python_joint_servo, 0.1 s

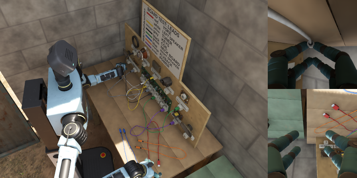R joints 99 112 -112 130 79 -47 -91, 409 -385 205, 54 20 -82, -34 94 0, 50, tips 19 -33 131, 19 33 131, -19 33 131, -19 -33 131. L joints 1 19 17 76 -39 -56 -14, 430 627 27, 23 83 -51, -97 26 0, 7, tips 18 8 130, 19 -14 130, -19 -5 130, -19 6 130. Torso joints 768. Base. Camera 218 -777 1318, 15 65 -75, 97 -22 0
right.servo_j([1.736, 1.948, -1.953, 2.262, 1.385, -0.826, -1.586])
right.gripper.move(0.050)
right.move_thumb(0.019, -0.033, 0.131)
right.move_index(0.019, 0.033, 0.131)
right.move_middle(-0.019, 0.033, 0.131)
right.move_ring(-0.019, -0.033, 0.131)
left.servo_j([0.020, 0.328, 0.303, 1.333, -0.683, -0.979, -0.242])
left.gripper.move(0.007)
left.move_thumb(0.018, 0.008, 0.130)
left.move_index(0.019, -0.014, 0.130)
left.move_middle(-0.019, -0.005, 0.130)
left.move_ring(-0.019, 0.006, 0.130)
torso.move(0.768)
base.move(0.000, 0.000, 0.000)

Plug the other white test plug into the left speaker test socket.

right.servo_j([1.736, 1.951, -1.952, 2.264, 1.386, -0.826, -1.587])
right.move_thumb(0.019, -0.033, 0.132)
right.move_middle(-0.019, 0.034, 0.131)
right.move_ring(-0.019, -0.034, 0.131)
left.servo_j([-0.028, 0.343, 0.312, 1.398, -0.630, -0.957, -0.297])
left.gripper.move(0.000)
left.move_thumb(0.018, -0.002, 0.125)
left.move_index(0.019, 0.007, 0.120)
left.move_middle(-0.019, 0.014, 0.119)
left.move_ring(-0.019, -0.013, 0.120)
